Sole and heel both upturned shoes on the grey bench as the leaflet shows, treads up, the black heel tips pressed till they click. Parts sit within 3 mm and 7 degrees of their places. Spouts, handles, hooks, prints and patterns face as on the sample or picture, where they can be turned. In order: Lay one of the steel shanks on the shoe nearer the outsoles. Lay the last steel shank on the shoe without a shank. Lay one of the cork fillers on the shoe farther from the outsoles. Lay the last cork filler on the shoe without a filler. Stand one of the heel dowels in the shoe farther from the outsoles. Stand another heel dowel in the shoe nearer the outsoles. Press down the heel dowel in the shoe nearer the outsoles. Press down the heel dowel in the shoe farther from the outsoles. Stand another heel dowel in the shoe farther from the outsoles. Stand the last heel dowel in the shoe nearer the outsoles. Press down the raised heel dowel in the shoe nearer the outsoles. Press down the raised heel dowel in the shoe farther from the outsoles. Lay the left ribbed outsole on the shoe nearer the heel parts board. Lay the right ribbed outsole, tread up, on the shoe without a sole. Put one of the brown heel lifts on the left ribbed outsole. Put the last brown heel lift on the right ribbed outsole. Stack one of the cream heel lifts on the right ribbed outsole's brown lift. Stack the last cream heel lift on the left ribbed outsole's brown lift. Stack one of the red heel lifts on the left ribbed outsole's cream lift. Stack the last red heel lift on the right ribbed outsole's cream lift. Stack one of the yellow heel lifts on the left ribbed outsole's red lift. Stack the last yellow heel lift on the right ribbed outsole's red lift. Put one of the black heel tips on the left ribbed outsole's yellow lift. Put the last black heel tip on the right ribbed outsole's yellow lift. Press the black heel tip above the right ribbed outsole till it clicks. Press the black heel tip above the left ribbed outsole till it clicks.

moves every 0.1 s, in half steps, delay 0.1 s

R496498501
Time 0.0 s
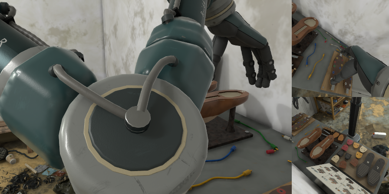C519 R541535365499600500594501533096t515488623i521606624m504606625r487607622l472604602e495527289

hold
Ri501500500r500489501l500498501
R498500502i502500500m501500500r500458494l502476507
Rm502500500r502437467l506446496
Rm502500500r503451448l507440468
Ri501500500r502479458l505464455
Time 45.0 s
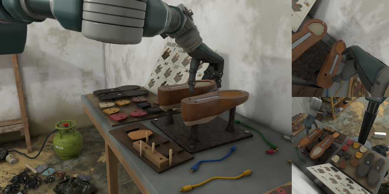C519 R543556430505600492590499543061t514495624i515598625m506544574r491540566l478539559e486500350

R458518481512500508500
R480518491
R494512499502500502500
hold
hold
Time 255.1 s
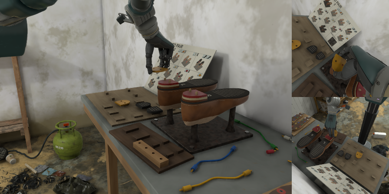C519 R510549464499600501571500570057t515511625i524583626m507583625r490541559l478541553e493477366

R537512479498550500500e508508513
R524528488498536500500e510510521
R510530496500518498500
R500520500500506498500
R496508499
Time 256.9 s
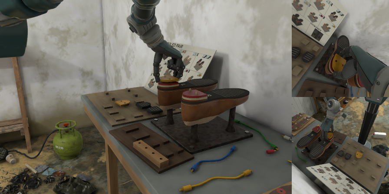C519 R518557460500600500590500543057t515511625i524583626m507583625r490541559l478541553e496480370

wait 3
Rt500503500i500498500m500498500
Rt501500500i500499500m500499500
Rt500499500i500501500m500501500
Rt500499500i500502500m500502500
Rt500498500i500503500m500503500
Rt500497500i500503500m500503500
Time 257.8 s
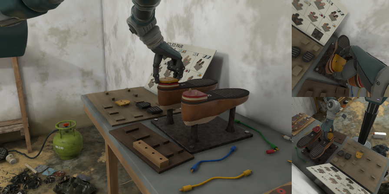C519 R518557460500600500590500543060t515509625i524584626m507585625r490541559l478541553e496481370

Rt500497500m500503500r500500502l500500501
Ri500502500r500498503l500499504
Rr500498503
Rr500499503l501499504
hold
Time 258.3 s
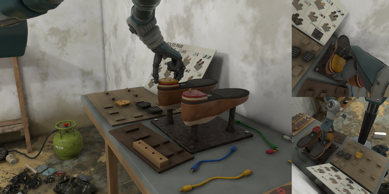C519 R518557460500600500590500543067t515506625i524588626m507588625r490539562l478540557e496481370

Rr500500502
R498494502r500500502l500500501
R498486502
R489476508500496500500r500501501l500500501
R477470520500492500500r500501501
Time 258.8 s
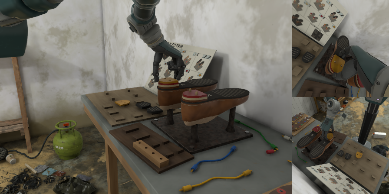C519 R518555460500600500590500544067t515506625i524588626m507588625r490539565l479539559e496480370

R461478543500480500500
R444498566500462500500e513492540
R432518577500446500500e515498550
R432528575500440500500e514504546
R437532570500436500500e512510547
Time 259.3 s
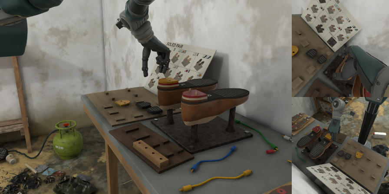C519 R504555477499600500568500573067t515506625i524588626m507588625r490540566l479539560e498478381

R442532565500436500500e511510551
R446532562500436500500e509502553
R447534560502436500500e508500556
R447536558502436500500e505498564
R449540556500436500500e501498579
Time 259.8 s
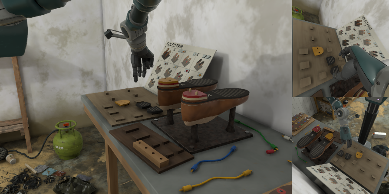C519 R490565493499600500516501599067t515506625i524588626m507588625r490540566l479539560e501478396

R449542557500436500500e503524575
R451546559502438500500e506568558
R451554555502438500500e505602550
R450566553500440500500e496614558
R456572548500446500500e487606557
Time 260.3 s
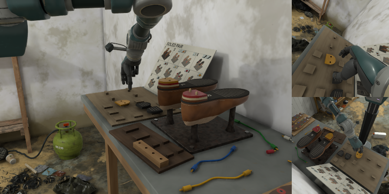C519 R477578507499600499461501592067t515506625i524588626m507588625r490540566l479539560e501495413

R467570534502458500500e483590545
R481558518502474500500
R491538506502488500500
R496522501
hold
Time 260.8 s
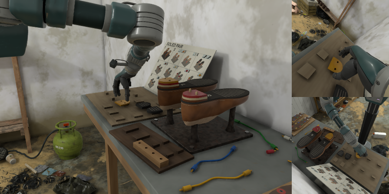C519 R473592512499600499442500581067t515506625i524588626m507588625r490540566l479539560e498510420

R498502500500500498500
hold
hold
hold
R496510501
R496522501
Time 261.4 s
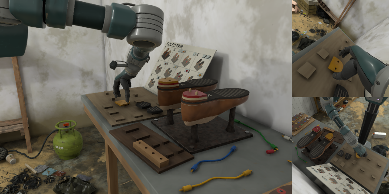C519 R473592512500600499442500581067t515506625i524588626m507588625r490540566l479539560e498510420

R496528501
R498524502
R496516501
hold
R498500500
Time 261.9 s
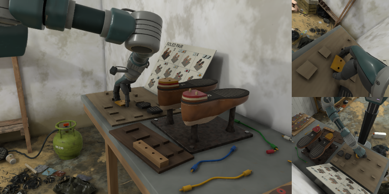C519 R472598512500600499442500581067t515506625i524588626m507588625r490540566l479539560e497515421

hold
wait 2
Rt500503500i500496500m500495500
hold
Rt500503500i500496500m500495500
Rt500503500i500496500m500495500
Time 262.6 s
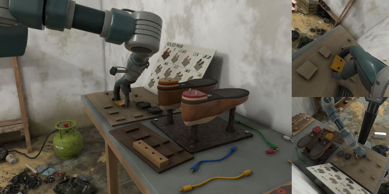C519 R472598512500600499442500581061t515508625i524585626m507584625r490540566l479539560e497515421

Rt500503500i500496500m500495500
Rt499503500i500495500m500495500
Rt499503500i500495500m500495500
Rt500499500i500495500m499500500
Rt500501500i500499500m500499500
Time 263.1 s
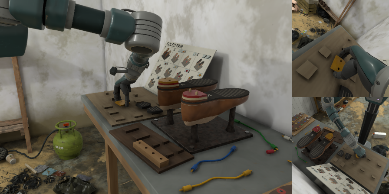C519 R472598512500600499442500581053t515510625i524579626m507578626r490540566l479539560e497515421

Rt501506499i500499499m500498499r500500499l500500499
Rt501508499i499498499m500497499r500500497l501500497
Rm500496499
Rt500507500i499496500r500500497l501500497
R498498500i500496500r500500497
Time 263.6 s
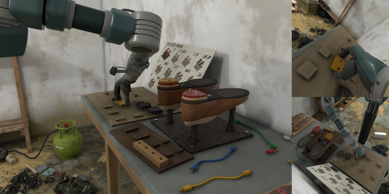C519 R472598512500600499442500581052t515511624i523579625m506578625r490540563l479539557e497515421

R498492500l500500498
R498484500
R498466498500504500500r500501498l500501498e508470497
R501446494500512500500
R509426484500528498500
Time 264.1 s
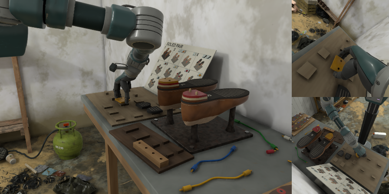C519 R473593512500600499444500583052t515511624i524578625m507578625r490540559l479540554e497512420

R517412471500544498500r499501499
R526408461500556500500
R529420454498560502500e508412438
R530434450498562502500e504452430
R534442448500564502500
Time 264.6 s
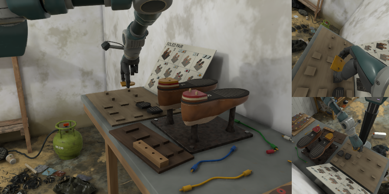C519 R480570501500600499490501599052t515511624i524578625m507577625r490541558l479541553e501486405

R538446449500568500500
R538454449500568500500
R536458449500566500500
R536462447500566500500
R536464447500568500500e494488465
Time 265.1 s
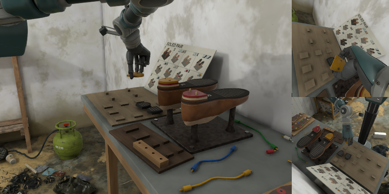C519 R490558489499600501543500590052t515511624i524578625m507577625r490541558l479541553e501485391

R536468447498568500500e494484477
R536470449498566500500e495486481
R536472449498566500500e497488480
R537474445498566500500e496488487
R537476445498566500500e496488490
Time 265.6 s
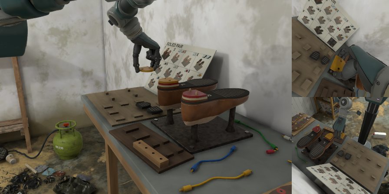C519 R500550475500600501587500550052t515511624i524578625m507577625r490541558l479541553e500482383

R537478445498566500500e497490492
R539478445498568500500e497492494
R539480445498568500500e497490496
R541482442498566500500e495482497
R542486438498566500500e495486495
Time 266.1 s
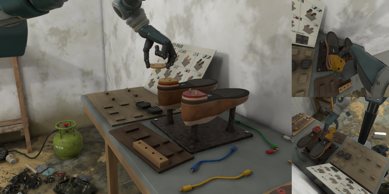C519 R513544458501600501599500485052t515511624i524578625m507577625r490541558l479541553e498478380

R544486436498566500500e496496490
R545490433498566500500e497502484
R549492431500566500500e497508480
R554500426500566500500e496512478
R557512421498564500500e497514480
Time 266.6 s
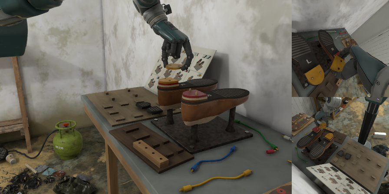C519 R526542439501600501573500431052t515511624i524578625m507577625r490541558l479541553e497478376

R552528426498558500500e499522484
R538544447500546500500e503528495
R521550470500530500500e505524503
R506540487498514498500
R499524496
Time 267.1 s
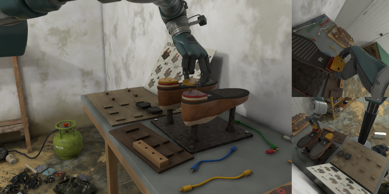C519 R536552427500600499544499410052t515511624i524578625m507577625r490541558l479541553e498484374

hold
R496502501500500500500
hold
hold
R498498502
hold
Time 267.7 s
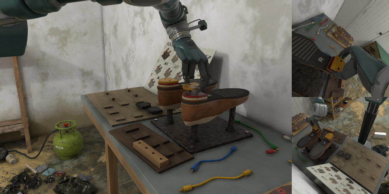C519 R536554427501600499543499410052t515511624i524578625m507577625r490541558l479541553e498484375

hold
R496498501
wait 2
R498504498
R499510496
R499510496
R500508498
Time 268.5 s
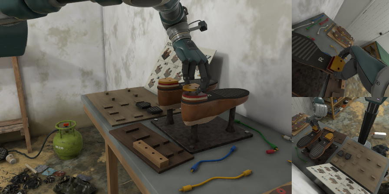C519 R536555426501600499544499410052t515511624i524578625m507577625r490541558l479541553e498485374

R498508500
R496510501
R496508501
hold
hold
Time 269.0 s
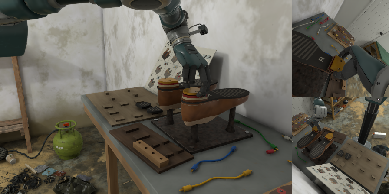C519 R536557426501600499544499410052t515511624i524578625m507577625r490541558l479541553e498486374

hold
Rt500503500i500498500m500498500
Rt500499500i500499500m500499500
Ri500501500m500501500
Rt500499500i500502500m500502500
Rt500498500i500503500m500503500
Rt500497500i500503500m500503500
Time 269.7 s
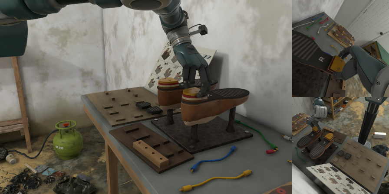C519 R536558426501600499544499410055t515509625i524580625m507579625r490541558l479541553e498486375

Rt500495500i500508500m500508500r500500502l500500502
Rt500497500r500500504l500498503
Rt500499500l501498503
Rr500501503l501499503
Rr500500502
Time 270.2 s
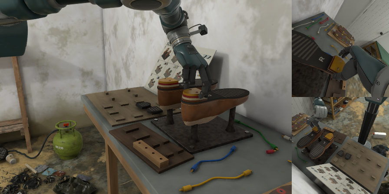C519 R536558426501600499544499410067t515505625i524588625m507587625r490541562l478539556e498486375

Rr500500502l500500502
hold
Rr500500501l500500501
R496492501r500499501
R496482501
R496464503500498500500r500499501
R494442503500494500500
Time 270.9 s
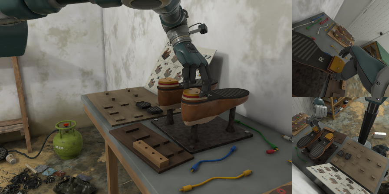C519 R536556426501600499544499410067t515505625i524588625m507587625r490541565l478539559e498486374

R490418504500486500500e489460484
R485398505500478500500e483438483
R473388511500470500500e476428480
R460386517500464500500e472428478
R445394524500460500500e470434479
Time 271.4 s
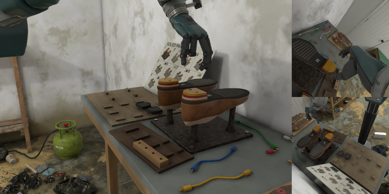C519 R533534427501600500557499418067t515505625i524588625m507587625r490540566l478539559e494473370

R432406532500456500500e469436485
R421428546500452500500e475448496
R414454564498450500500e488462512
R416486577498448500500e501478530
R428516589500448502500e511490543
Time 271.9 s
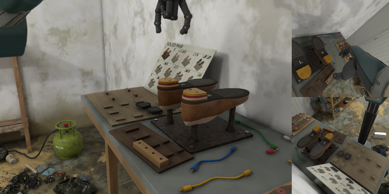C519 R514512439501600500588499452067t515505625i524588625m507587625r490540566l478539559e488457371

R447544594500448502500e521502551
R466564595500448502500e526516556
R481578591502448500500e531540551
R490586585502450500500
R499592577502452500500
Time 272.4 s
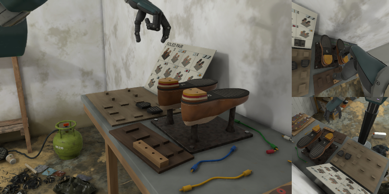C519 R503527464500600499600500498067t515505625i524588625m507587625r490540566l478539559e495462386

R506598572502456500500
R509604565502458500500
R510608559502462500500e520560535
R511612551502470500500e517560538
R509614543502478500500e514564536
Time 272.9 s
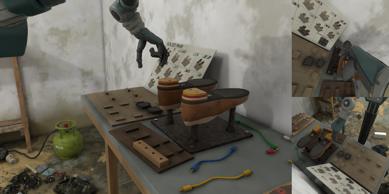C519 R505550480500600500595500533067t515505625i524588625m507587625r490540566l478539559e500474395

R510618533502486500500e510570537
R508618523e506576537
R505610515e503574532
R504594510
R501570504
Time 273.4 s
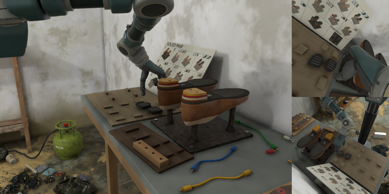C519 R506583488499600500590501544067t515505625i524588625m507587625r490540566l478539559e502495406

R500546502
R498524500
hold
R498502500
hold
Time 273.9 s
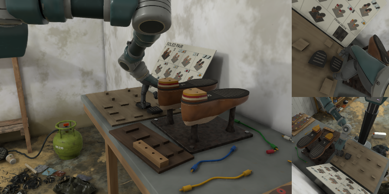C519 R507591488500600500590500543067t515505625i524588625m507587625r490540566l478539559e501500408

hold
hold
R498510500e499500506
R498520500
R498526502
R498526500498500500500
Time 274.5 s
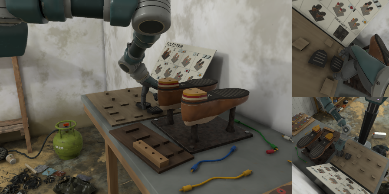C519 R507594488500600501590500543067t515505625i524588625m507587625r490540566l478539559e501501409

R498516500
hold
hold
hold
Rt500504500i500495500m500495500
hold
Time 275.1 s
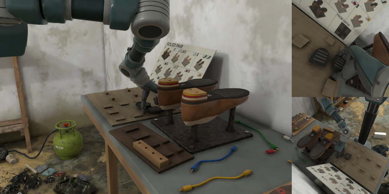C519 R507597488499600500590501543067t515506625i524588625m507587625r490540566l478539559e501503409

Rt500504500i500495500m500495500
Rt500504500i500495500m500495500
Rt500504500i500495500m500495500
Rt500499500i500495500m499500500
Rt500504500i500499500m500499500
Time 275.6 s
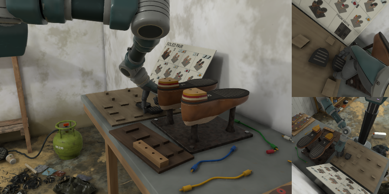C519 R507597488499600500590501543056t515509625i524580625m507580625r490540566l478539559e501503409

Rt500509500i499499500m500497500r500500497l501501498
hold
Ri499496500m500496499r500500497l501500497
R498494500m500495499r500500497l500500498
R498484500l500500498
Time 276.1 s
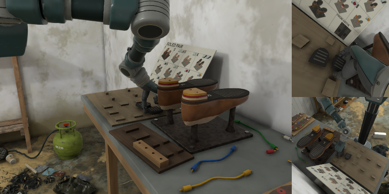C519 R507597488499600500590501543055t515511625i523580626m506580626r490540563l479539556e501502409

R496464501r500500497l500500498
R496442499e504464487
R497418496m500496499r500501498l500501498e505444481
R499396496e502430475
R501384494e499424470
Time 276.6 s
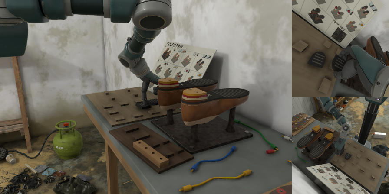C519 R507586488500600500590500543054t515511625i523580626m506580625r490540559l479540554e502495407

R502380487i500497499r500501499l500501499e495424460
R503380483e491428457
R506378477
R509384468
R513388457e480448432
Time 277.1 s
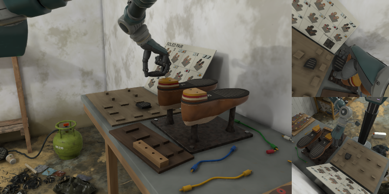C519 R509551483500600500590500543054t515511625i524580625m506580625r490542558l478541552e499473393

R518404442e476458421
R525428423e474478405
R528478418e478508408
R526540429e488534429
R518578450e497542458
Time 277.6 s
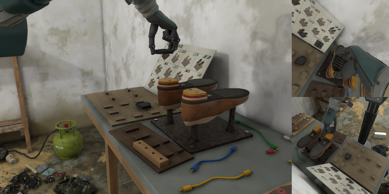C519 R516535465499600500590500543054t515511625i524580625m506580625r490542558l478541552e494470371

R508584476
R501566494
R498546498
R498524498
hold
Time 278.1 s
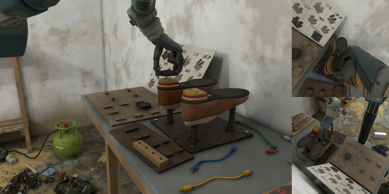C519 R518553460499600500590501543054t515511625i524580625m506580625r490542558l478541552e495478370

hold
hold
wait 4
R496502503500498500500
R497508505
R499508504500498500500
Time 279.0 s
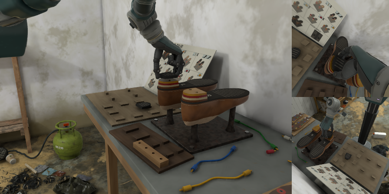C519 R518553460499600500590501544054t515511625i524580625m506580625r490542558l478541552e495478370

R498504502
R496502501
R496504501
hold
hold
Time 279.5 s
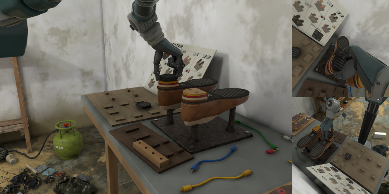C519 R518555461499600500590501544055t515511625i524580625m506580625r490542558l478541552e495479370

hold
Rt501506499i500498500m499497499r500501499
Rt500502500i500499500m500499500r500501500
Rt500499500i500501500m500501500r500499500
Rt500499500i500501500r500499500
Rt500498500i500502500m500502500
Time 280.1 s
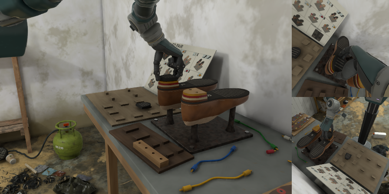C519 R518555461499600500590501544057t514509625i524581625m506582625r490541558l478541552e496479370

Rt500498500i500503500m500502500
Rt500496500i500504500m500504500
Rt500498500i500505500m500505500r500500503l500500502
Rt501499500i500503500r500500504
Rr500499503l501498504
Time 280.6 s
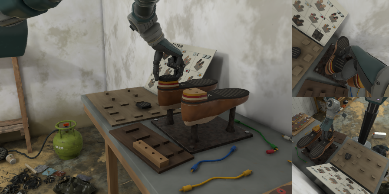C519 R518555461499600500590501544066t514506625i524587625m506587625r490541559l478541553e496479370

Rr500500502l500499503
Rr500500502l500500503
Rl500500502
R496498501r500500502
R496496501r500500502l500500501
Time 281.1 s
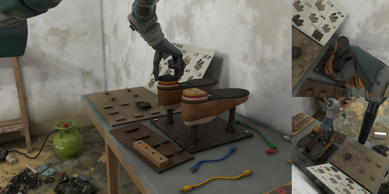C519 R518555461499600500590501544067t515506625i524587625m506588625r490541563l478540558e496479370

Rl500500501
Rr500500502
Rl501499501
hold
R498498500t500502500i500498500m500498500
R498490500t500503500i500497500
R496478503t500509500i500495501m500496500r500500498l500500498
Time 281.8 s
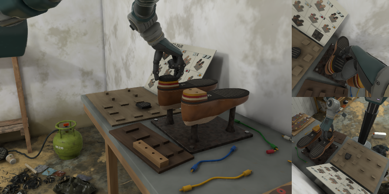C519 R518554461499600500590501544065t515507625i524586625m506587625r490541566l479539560e495479370

R488466514500504500500t500501500i500499500m500499500r500499500l500500501
R481460532500512500500i500501500l500500501e506472535
R468470560500528500500l500500501e518470582
R456486585500542498500e524478626
R449506594498554498500e520492653
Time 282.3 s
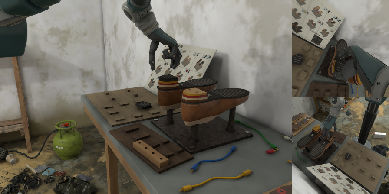C519 R514547469499600501595501531061t515509625i524585625m506585625r491540566l479539560e497474378

R451518592500560500500e509506657
R455532581500562500500e498522651
R459542570500564500500e488536640
R464554563500564500500
R469564556500564498500
